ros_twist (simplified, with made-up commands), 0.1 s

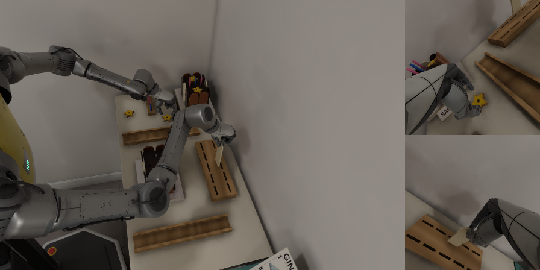R 777 -18 192, 1 0 -100, 98 -20 1, 0, tips 17 42 133, 18 58 134, 7 49 68, -11 47 60. L 687 367 48, 0 -1 -100, -93 36 0, 25, tips 14 -22 134, 17 -79 135, 7 -47 80, -11 -43 71. Base. Camera 314 -623 1105, 34 56 -75, 90 -44 8

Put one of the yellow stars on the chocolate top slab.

right_twist: {linear: {x: -0.233, y: 0.049, z: 0.014}, angular: {x: 0.03, y: -0.10, z: 0.00}}
right_gripper: {position: 0.000}
right_thumb: {thumb_x: 0.000, thumb_y: 0.000, thumb_z: 0.000}
right_index: {index_x: 0.000, index_y: 0.000, index_z: 0.000}
right_middle: {middle_x: 0.000, middle_y: 0.000, middle_z: 0.000}
right_ring: {ring_x: 0.000, ring_y: 0.000, ring_z: 0.000}
left_twist: {linear: {x: 0.000, y: 0.000, z: 0.000}, angular: {x: 0.00, y: 0.00, z: 0.00}}
left_gripper: {position: 0.025}
left_thumb: {thumb_x: 0.000, thumb_y: 0.000, thumb_z: 0.000}
left_index: {index_x: 0.000, index_y: 0.000, index_z: 0.000}
left_middle: {middle_x: 0.000, middle_y: 0.000, middle_z: 0.000}
left_ring: {ring_x: 0.000, ring_y: 0.000, ring_z: 0.000}
cmd_vel: {linear: {x: 0.000, y: 0.000}, angular: {z: 0.00}}
